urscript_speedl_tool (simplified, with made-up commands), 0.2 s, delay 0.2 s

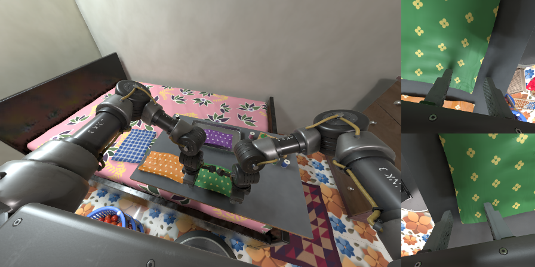R 151 633 211, 0 100 0, 32 0 95, 50. L -33 634 277, 0 100 0, -32 0 -95, 50. Base. Head 12 47. Camera 1396, 0 73 68, 100 0 0

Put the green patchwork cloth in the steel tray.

right: speedl(in_tool([0.002, -0.014, 0.008, 0.01, -0.01, 0.00]), a=5)
right: rq_move(172)
left: speedl(in_tool([0.002, 0.009, 0.004, -0.01, -0.01, 0.00]), a=5)
left: rq_move(172)
set_base([0.000, 0.000, 0.00])
set_head([0.00, 0.00])
